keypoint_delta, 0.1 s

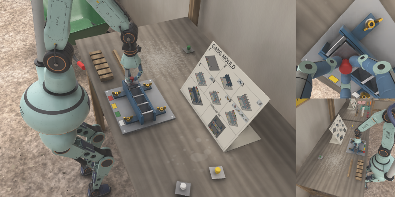R -80 970 1122, 0 100 -1, 60 -1 -80, 16, tips 0 -15 146, 14 8 146, -14 8 147. Base. Camera 1076, 0 70 71, 100 0 0

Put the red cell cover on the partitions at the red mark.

R500500500508499489491499512t500515493i481490488m519488488 B500500500
